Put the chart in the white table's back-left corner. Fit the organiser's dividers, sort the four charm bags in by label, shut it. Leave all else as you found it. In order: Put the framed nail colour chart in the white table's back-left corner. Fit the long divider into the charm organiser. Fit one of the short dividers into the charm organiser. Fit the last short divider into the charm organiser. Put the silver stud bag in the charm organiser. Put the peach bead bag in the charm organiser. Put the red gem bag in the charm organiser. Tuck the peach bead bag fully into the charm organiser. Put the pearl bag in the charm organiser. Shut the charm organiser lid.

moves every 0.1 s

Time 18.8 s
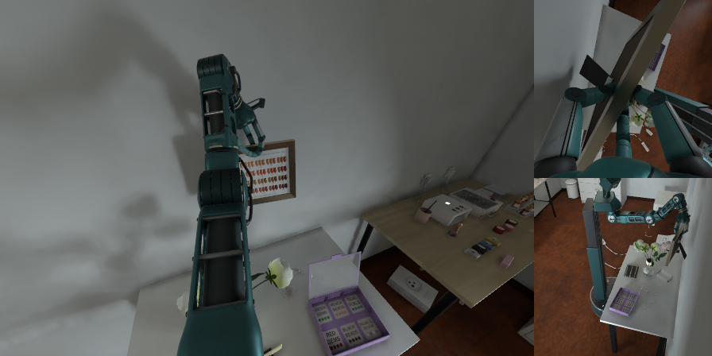C531 R489555382538593502514497401004t500481651i505503651m495503651e478550320 E466531

R457468481503499500500
R456471479502496500500
R454476479501492499500
R453480478500489499500
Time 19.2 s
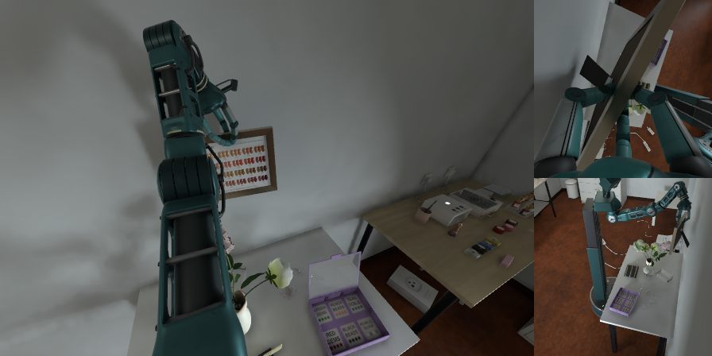C531 R470543374538592507519499402004t500481651i505503651m495503651e466541314 E466531

R451486478499485498500
R453491480499484498500
R470496487499490499500
R489498495
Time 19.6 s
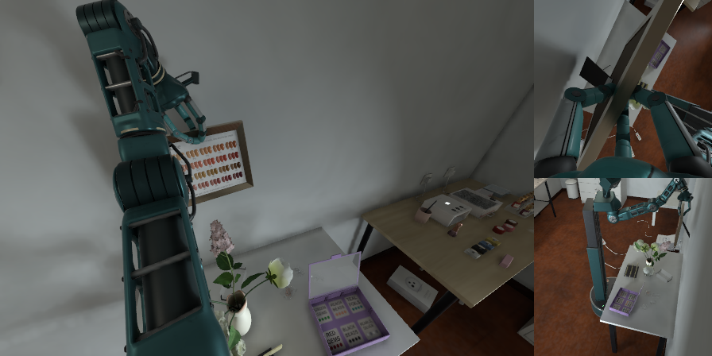C531 R453539367538591513537498407004t500481651i505503651m495503651e456539309 E466531

hold
Rt500525486
hold
R500498498
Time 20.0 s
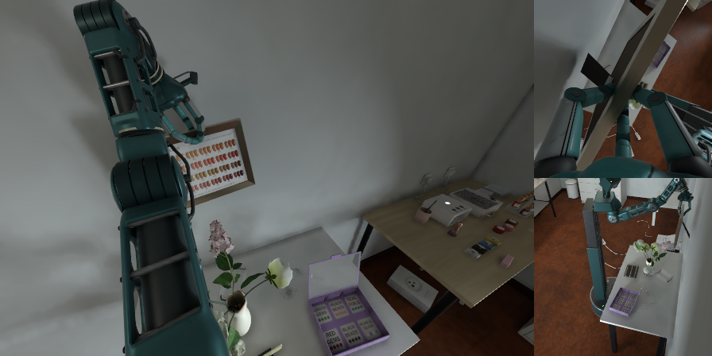C531 R452540367538592513537497407004t500481651i505503651m495503651e456539308 E466531

R487500494500496500500
R468503487500488499500
R454509483500484497500
R450516482500484497500
